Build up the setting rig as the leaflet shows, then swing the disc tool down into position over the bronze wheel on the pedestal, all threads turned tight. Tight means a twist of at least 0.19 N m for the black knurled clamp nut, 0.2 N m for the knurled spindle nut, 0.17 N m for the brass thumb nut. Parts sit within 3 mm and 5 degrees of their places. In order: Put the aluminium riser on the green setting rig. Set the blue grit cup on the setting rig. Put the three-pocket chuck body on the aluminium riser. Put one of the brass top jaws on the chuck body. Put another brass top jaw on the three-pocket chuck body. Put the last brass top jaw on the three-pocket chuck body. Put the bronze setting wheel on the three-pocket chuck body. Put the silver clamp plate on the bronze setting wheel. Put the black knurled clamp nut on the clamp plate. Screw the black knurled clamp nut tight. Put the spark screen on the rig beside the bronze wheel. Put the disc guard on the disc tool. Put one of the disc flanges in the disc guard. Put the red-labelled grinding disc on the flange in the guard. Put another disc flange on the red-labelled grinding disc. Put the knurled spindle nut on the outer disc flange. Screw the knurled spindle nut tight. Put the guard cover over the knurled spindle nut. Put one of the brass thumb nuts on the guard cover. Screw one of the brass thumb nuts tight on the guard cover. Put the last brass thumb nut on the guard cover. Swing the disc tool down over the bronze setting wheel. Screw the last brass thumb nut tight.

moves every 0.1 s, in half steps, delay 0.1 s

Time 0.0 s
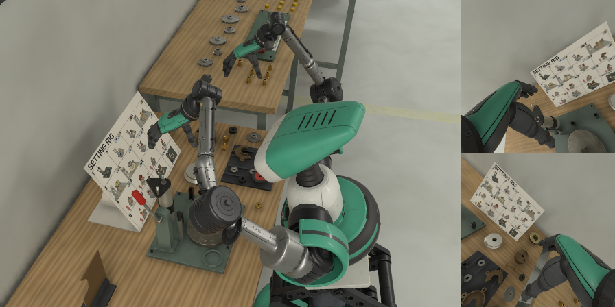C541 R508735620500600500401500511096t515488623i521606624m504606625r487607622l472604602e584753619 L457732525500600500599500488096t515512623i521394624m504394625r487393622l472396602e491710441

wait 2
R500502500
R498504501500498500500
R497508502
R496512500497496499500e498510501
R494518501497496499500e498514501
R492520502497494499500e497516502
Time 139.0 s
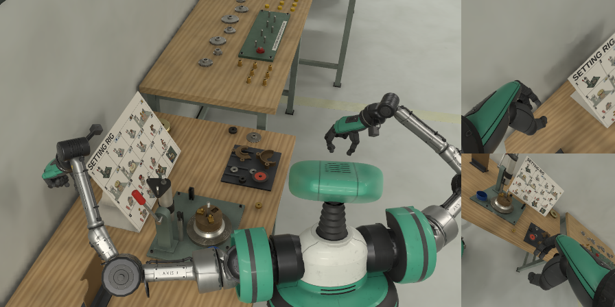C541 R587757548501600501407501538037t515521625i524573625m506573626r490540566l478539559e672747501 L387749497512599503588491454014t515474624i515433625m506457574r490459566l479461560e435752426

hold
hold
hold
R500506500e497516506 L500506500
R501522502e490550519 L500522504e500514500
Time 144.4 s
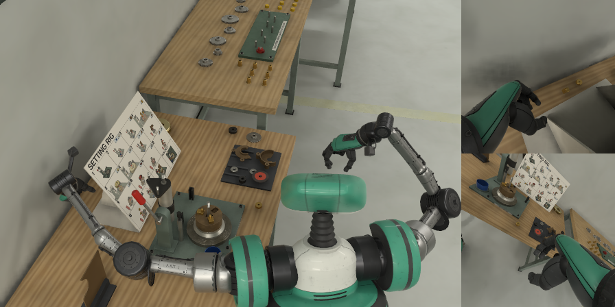C541 R587775548501600501407500538037t515521625i524573625m506573626r490540566l478539559e664785516 L378801543550576542585466461014t515474624i515433625m506457574r490459566l479461560e434778455

hold
L500500500
hold
hold
hold
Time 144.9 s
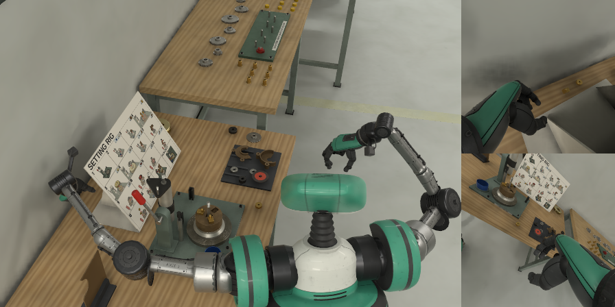C541 R587775548501600501407500538037t515521625i524573625m506573626r490540566l478539559e664785516 L378802543550576542585466461014t515474624i515433625m506457574r490459566l479461560e434777454

Le500492496
hold
Le499486494
hold
L499496498e497484495
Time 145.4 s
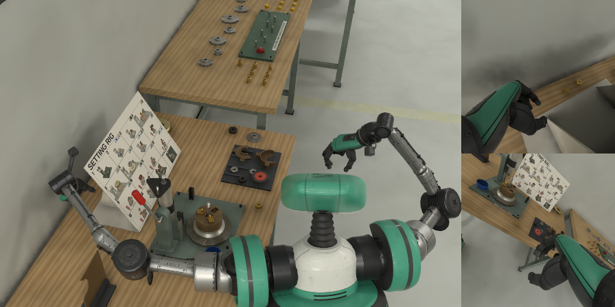C541 R587775548501600501407500538037t515521625i524573625m506573626r490540566l478539559e664785516 L378802543550576542585466461014t515474624i515433625m506457574r490459566l479461560e434775454

Le500486496
hold
Le498488497
hold
L500496500e498488497
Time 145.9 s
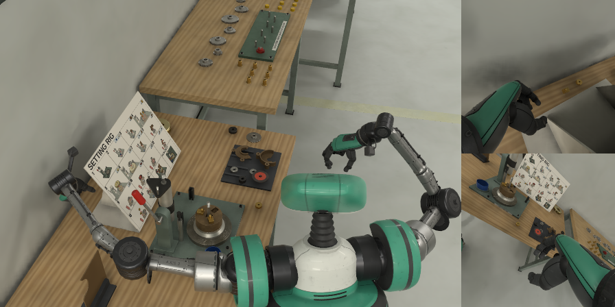C541 R587775548501600501407500538037t515521625i524573625m506573626r490540566l478539559e664785516 L378802543550576542585466461014t515474624i515433625m506457574r490459566l479461560e434773453

L499500498498500501500e499488498
Re496504505 Le501484497
hold
Le501486495
Re502498499 Le502482496
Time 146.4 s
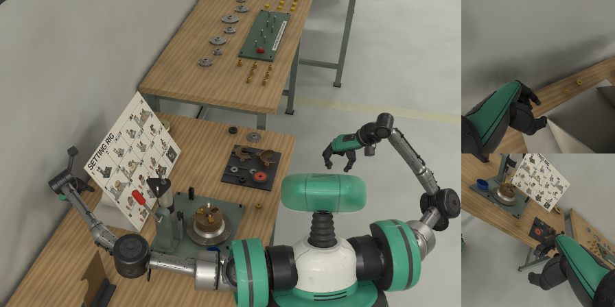C541 R587775548501600501407500538037t515521625i524573625m506573626r490540566l478539559e664786516 L378801543550576542585466461014t515474624i515433625m506457574r490459566l479461560e434769453

L501500497
Le505476497
L499500498
hold
hold
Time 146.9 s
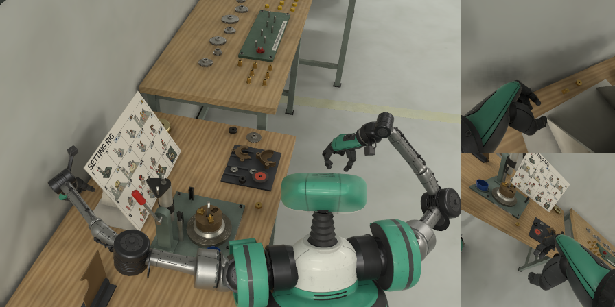C541 R587775548501600501407500537037t515521625i524573625m506573626r490540566l478539559e664785516 L378801543550576542585466461014t515474624i515433625m506457574r490459566l479461560e434765452

hold
hold
hold
L505510518510498501500
L509520541520498503500
L511528551523500503500e496522498
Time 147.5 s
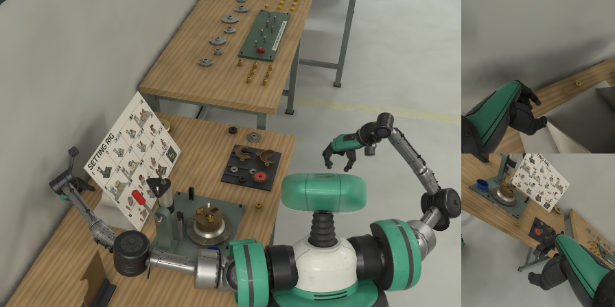C541 R587775548501600501407500538037t515521625i524573625m506573626r490540566l478539559e664785516 L378803545549575545586468460014t515474624i515433625m506457574r490459566l479461560e434766452

Re498502501 L507528553524502505500e498524508
L506532552522500506500e500524512
L506530552522500506500
L506532552522500506500
L505532550521498509500
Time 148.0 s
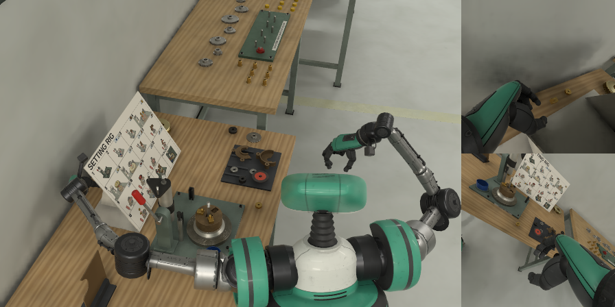C541 R587775548501600501407500538037t515521625i524573625m506573626r490540566l478539559e664785516 L380811560546566559587481454014t515474624i515433625m506457574r490459566l479461560e434771455

L503530546519498510500
L505524541517498509500
L500516525510498506500
L500506509
hold
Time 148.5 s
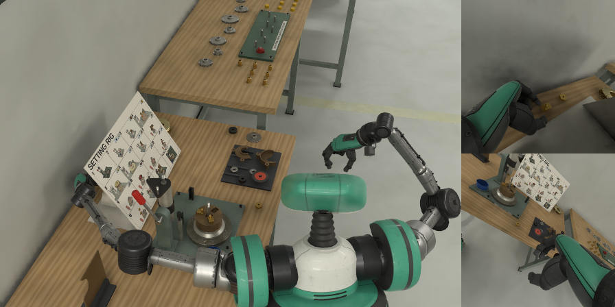C541 R587775548501600501407500537037t515521625i524573625m506573626r490540566l478539559e664785516 L380816568541562567588491453014t515474624i515433625m506457574r490459566l479461560e435774459

hold
hold
L500504509503500501500
L501510518506500503500
L503514521509500504500
L502514520507500505500
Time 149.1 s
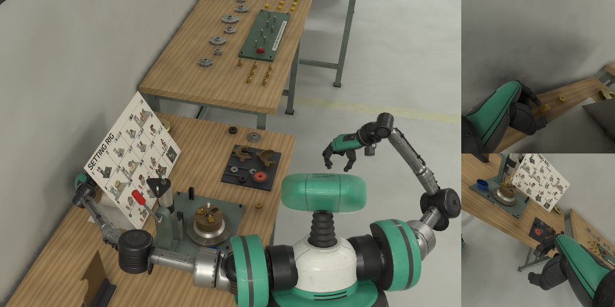C541 R587775548501600501407500538037t515521625i524573625m506573626r490540566l478539559e664785516 L381817571541561568588494453014t515474624i515433625m506457574r490459566l479461560e435775461

L503512517506500503500
L503510517506500503500
L502512515507498505500
L502510515
L500506509504500502500
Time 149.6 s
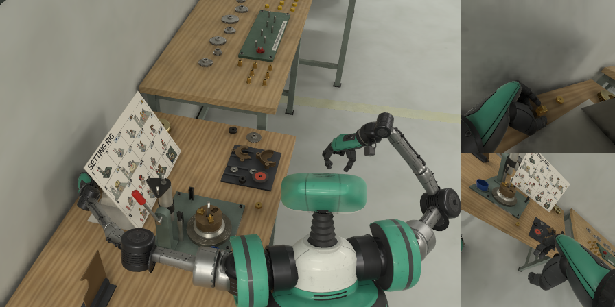C541 R587775548501600501407500538037t515521625i524573625m506573626r490540566l478539559e664785516 L381820575538558572588499453014t515474624i515433625m506457574r490459566l479461560e436778464

L500506504
L501506502
Lt500498500i500502500
Lt500492500i500508500
Lt500498500i500503500
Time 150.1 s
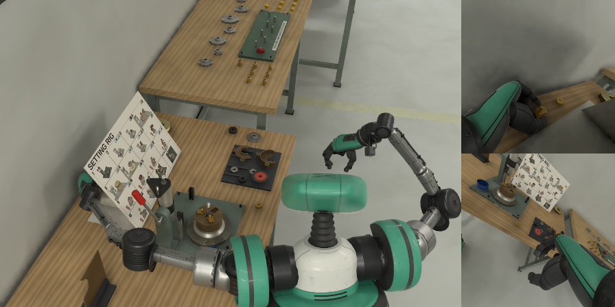C541 R587775548501600501407500537037t515521625i524573625m506573626r490540566l478539559e664785516 L380820576537558573589502454014t515474624i515433625m506457574r490459566l479461559e436778465

Lt501492498i501508498m500500499r500500499l500500499
Lt501485496i502514495m500500497r500500497l500500498
Lt502480494i503518494l500500497
L503504501501500497500i503517494m500500497r500500497
Lm500500497r500500497l500499497
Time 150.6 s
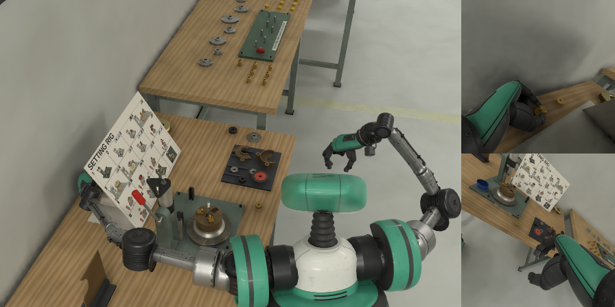C541 R587775548501600501407500538037t515521625i524573625m506573626r490540566l478539559e664785516 L380820576537558572588502453002t515466623i516440624m506456572r491460564l479461557e436778465

Lm500500497
L502498496m500500497r499500497l500499498e498506492
L502492492m500500497r499500497l500499498e495504487
L499486482495500496500e495498480
L500482475491500492500t501489497i501511496m500500497r500499497l500499498
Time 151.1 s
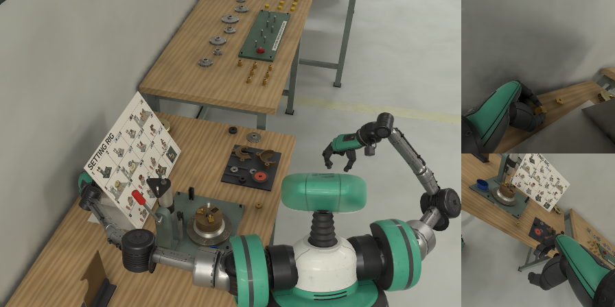C541 R587775548501600501407500538037t515521625i524573625m506573626r490540566l478539559e664785516 L381820576537558572588501453002t515466624i517440625m506456568r490460560l479460554e436779464

L498480469488500491500t501494498i500506498m500500497l500499498
L497480467488500491500
L496478465489502493500t502493498i501508498m500499498r500499499l500499499
L497480467489502493500
L497486479t502490497i502510497r500498499
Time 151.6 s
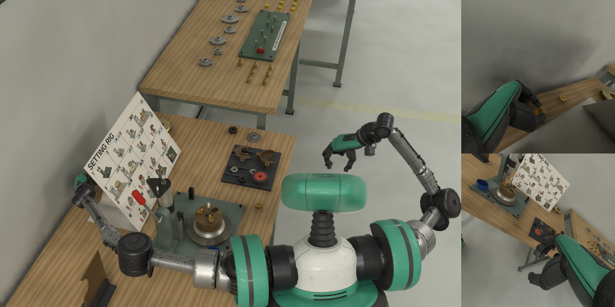C541 R587775548501600501407500537037t515521625i524573625m506573626r490540566l478539559e664785516 L380815567542562566588490453004t515467624i516440625m507456563r490458557l478458551e434776458

L500494491496500498500t502488497i502512496
Lt502486496i502514495
Lt502485495i502515494
Lt502483494i503517493
L498490488495502499500
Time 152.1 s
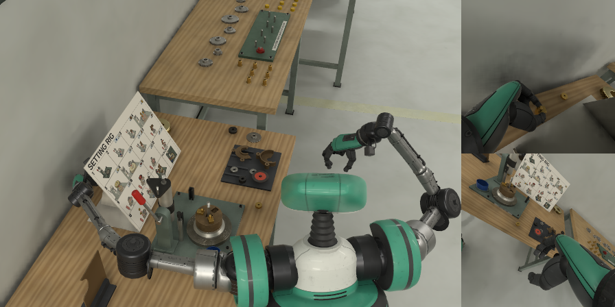C541 R587775548501600501407500537037t515521625i524573625m506573626r490540566l478539559e664785516 L380814565543563564588487454003t515466624i516440625m507455563r490457556l478458551e434775457

L494476465488502495500
L492462442480502493500
L492454429474502492500
L491452427470500492500
L489454424467500494500
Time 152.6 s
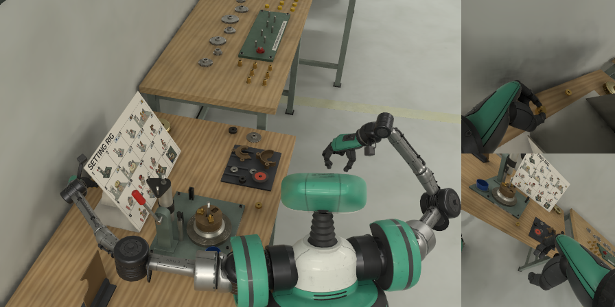C541 R587775548501600501407500537037t515521625i524573625m506573626r490540566l478539559e664785516 L379807553547569554586476456003t515466624i517440625m507455563r490457556l478458551e434772452

L490454425466500496500
L489454424465500499500
L489456424464500502500
L489456424465500506500
L490458425464502509500
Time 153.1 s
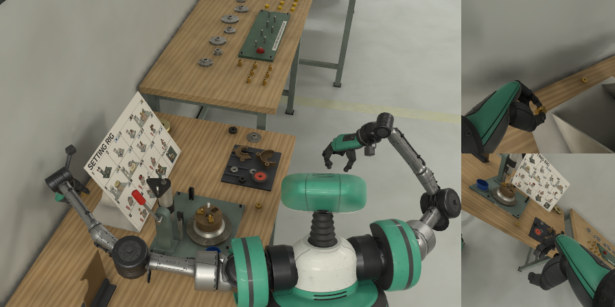C541 R587775548501600501407500537037t515521625i524573625m506573626r490540566l478539559e664785516 L376798535548580535586464465003t515466624i517440625m507455563r490457556l478458551e434769452

L488458426463504512500e506472506
L490460425461506516500
L493460423463506519500
L502464423472510520500
L510466421491512521500
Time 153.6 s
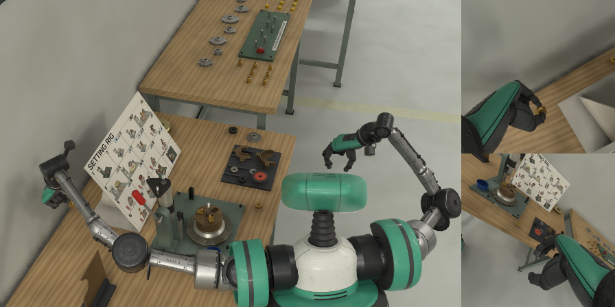C541 R587775548501600501407501537037t515521625i524573625m506573626r490540566l478539559e664785516 L373787513537593505590465475003t515466624i517441625m507455563r490457556l478458551e434765448

L516468419506514519500
L518470423512512516500
L517476444509510511500
L510488473t503483494
hold
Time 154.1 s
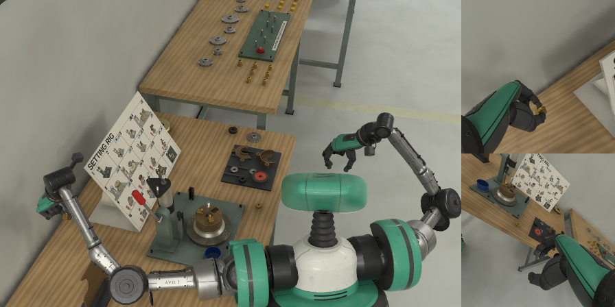C541 R587775548501600501407500537037t515521625i524573625m506573626r490540566l478539559e664785516 L376781497524597506592479466003t515466624i517441625m507455563r490457556l478458551e434776434

hold
hold
L501498497
hold
R502492499 L502494499
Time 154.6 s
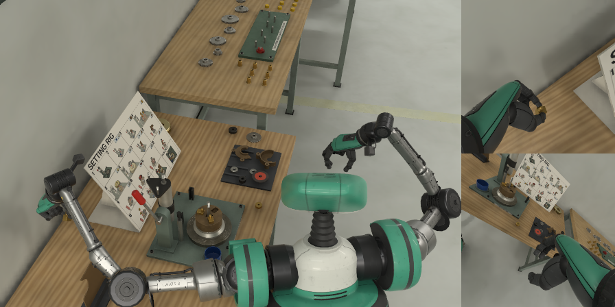C541 R587775548501600501407500537037t515521625i524573625m506573626r490540566l478539559e664785516 L376780496524597506591479465003t516466624i517441625m507455563r490457556l478458551e434776433

R501478497e493486499 L501480497e502474487
R500460496503500501500e491470492 L501462497503500501500e503446477
R501444493e489454485 L501446495e503424473
R501440495e489448485 L501438495e503422480
R501442497e489446488 L501442497e502426487
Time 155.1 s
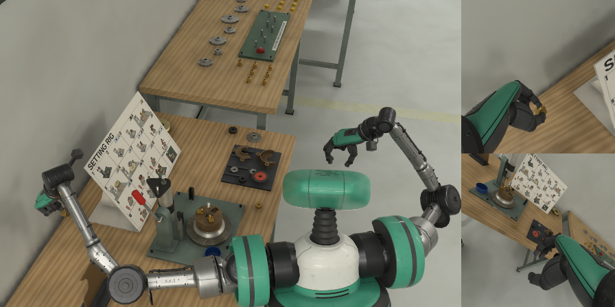C541 R587768548501600502407500537037t515521625i524573625m506573626r490540566l478539559e662779515 L377773496524597507591480465003t516466624i517441625m507455563r490457556l478458551e435767430

R499450503e492448486 L500448504t503486495i501513495e501432490
R499454503e494450485 L499454503500500500500t503492497i500507497e503436489
R500456500e494452485 L500454500t502494498i500506498e503440489
R502458499e494454485 L500458500e501442490
R501462502e494458485 L501460502e502444492
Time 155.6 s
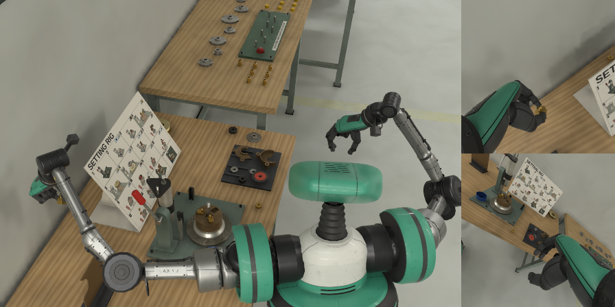C541 R587753547501600502407500537037t515521625i524573625m506573626r490540566l478539559e660764510 L377759495524597507591480464004t517466624i516439625m507455563r490457556l478458551e435747427

R500464504e494458485 L499464503e501446493
R500472504497500499500e496464484 L499472503498500501500e501448490
R499486503e495478487 L499486503e502462492
R499498503e497496495 L501498502e501482497
L501502502e500498500
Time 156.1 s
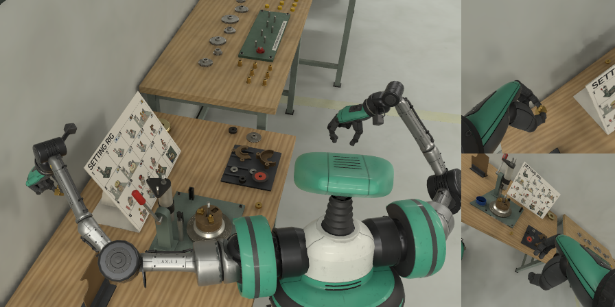C541 R587747548501600501407501537037t515521625i524573625m506573626r490540566l478539559e659757507 L376752496524597506591480465004t517466624i516439625m507455563r490457556l478458551e435737425

Lt499494498
L501494502500500500500
hold
hold
B502497505
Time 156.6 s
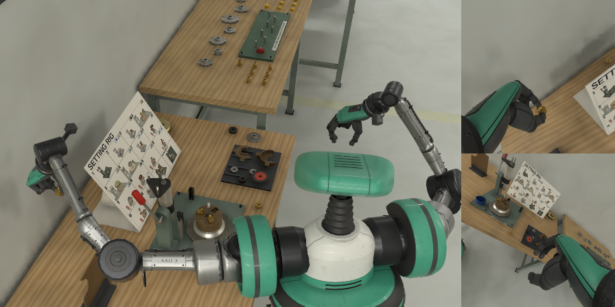C541 R587747549501600501407501537037t515521625i524573625m506573626r490540566l478539559e658757508 L376753496524597505591480465004t516466623i516439625m507455563r490457556l478458551e435737425

B505492513
B509486523
B512481531
B516476540
B520471548
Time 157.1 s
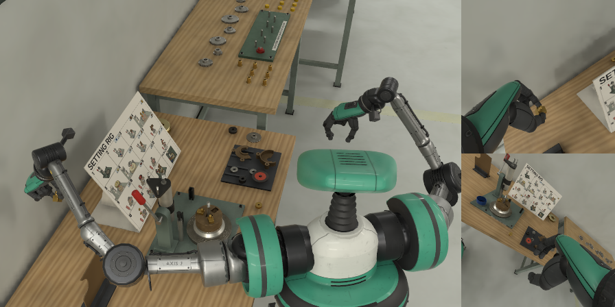C541 R584747553501600501405501532037t515521625i524573625m506573626r490540566l478539559e658757517 L377753489523597507593480470004t516466623i516439625m507455563r490457556l478458551e440737422

Lt500493498i501509497 B524467557
Lt501491498i502511497 B527463564
Lt501489497i502512496 B530459570
Lt501486496i502514496 B532455575
Lt500492498i501508498 B534453580
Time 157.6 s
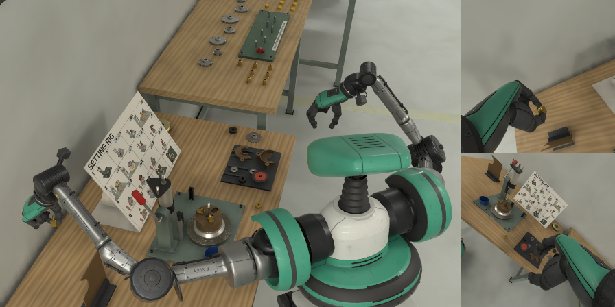C541 R570747572501600501400501510037t515521625i524573625m506573626r490540566l478539559e649757557 L383753462521597512598480492003t516466624i516440625m507455563r490457556l478458551e462737410

B536451584
R500500500 Lt501491497i502510496 B537450586
Lt501489496i502513495 B538449588
Lt501486496i502514495 B538449589
Lt502484495i503515495 B539449589
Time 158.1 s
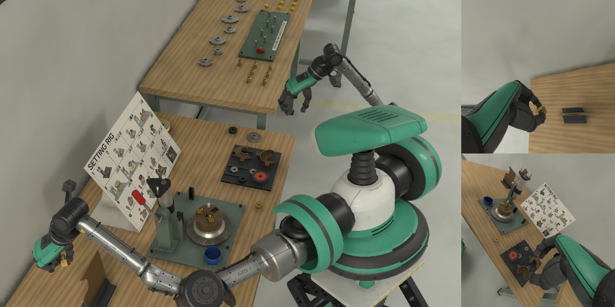C541 R550747588501600501401501483037t515521625i524573625m506573626r490540566l478539559e632757591 L398752433517597517596480518003t515466624i516440625m507455563r490457556l478458551e486737404

Lt501490497i501509497 B538450587
Lt501494498i501507498 B536451584
Li501509497 B534453581
Lt501491497i501510496 B533455576
L501500497t502488497i502512496 B530458571
